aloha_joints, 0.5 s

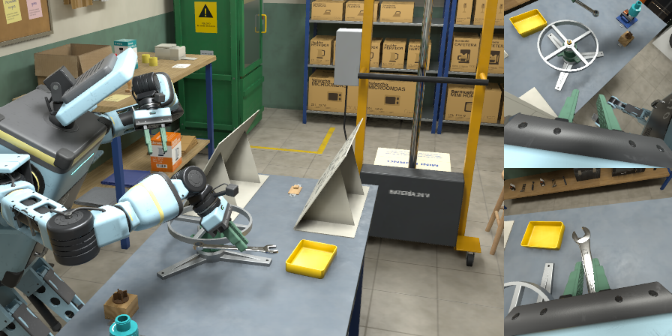R joints 119 44 -84 100 -121 74 58, 656 -224 144, 63 1 -78, 1 -100 0, 17. L joints 121 50 -52 136 -75 84 26, 360 112 269, 25 -52 -82, -90 -43 0, 34. Torso joints 385. Base. Camera 816 -1514 847, -10 93 -36, 99 10 0
[2.113, 0.873, -0.912, 2.370, -1.305, 1.464, 0.460, 0.31, 2.078, 0.768, -1.465, 1.739, -2.113, 1.291, 1.011, 0.16, 0.385, 0.000, 0.000, 0.000]

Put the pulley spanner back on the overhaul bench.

[2.113, 0.874, -0.912, 2.369, -1.305, 1.463, 0.459, 0.31, 2.019, 0.669, -1.440, 1.250, -2.051, 1.092, 0.686, 0.06, 0.385, 0.000, 0.000, 0.000]
